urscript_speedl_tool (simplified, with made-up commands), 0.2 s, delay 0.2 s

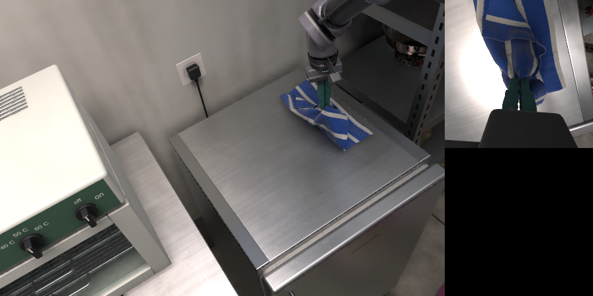R 146 732 736, 5 100 0, 100 -5 6, 2. Camera 843, -14 76 64, 98 18 0

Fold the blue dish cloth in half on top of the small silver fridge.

speedl(in_tool([-0.008, -0.052, -0.017, -0.70, -0.04, 0.01]), a=5)
rq_move(254)
